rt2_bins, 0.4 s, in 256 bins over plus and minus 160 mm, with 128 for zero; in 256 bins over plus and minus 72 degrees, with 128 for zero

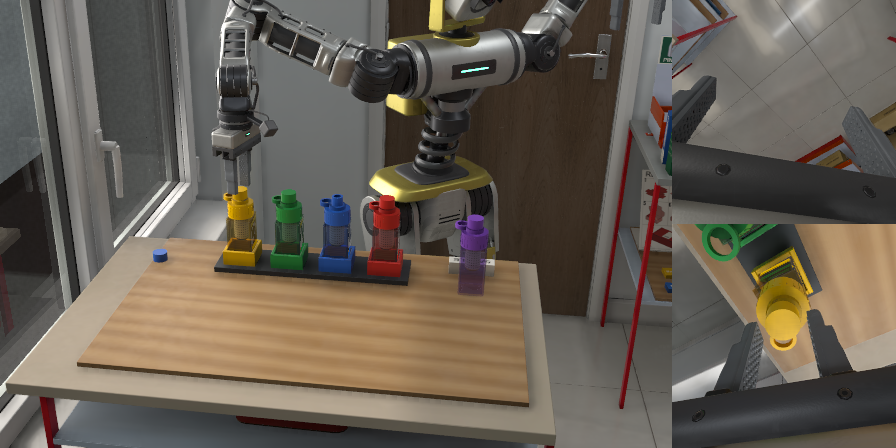R 112 -563 188, 0 0 -100, 61 -79 0, 39. L 277 293 455, 0 0 -100, 0 100 0, 110. Base. Camera 1627 -1169 847, -80 43 -42, 48 88 0

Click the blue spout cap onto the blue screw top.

0 97 84 122 128 128 129 154 128 128 128 128 128 128 0 128 128 128
